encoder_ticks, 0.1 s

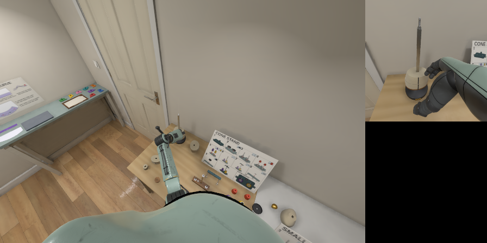R joints -46 15 83 -36 -68 95, 591 380 161, 28 38 -88, 82 -57 2, 93, tips 19 0 149, 31 112 150, 8 112 150, -14 48 79. Torso joints 772. Base. Head 28 48. Camera 99 37 991, 59 32 -74, 47 -88 0
1523,2217,2988,1635,1278,3128,93,19,0,149,31,112,150,8,112,150,-14,48,79,772,0,0,2048,2369,2591

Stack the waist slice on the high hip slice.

1522,2160,3045,1691,1334,3037,85,19,5,149,31,107,150,8,107,150,-14,48,79,772,0,0,2048,2369,2591
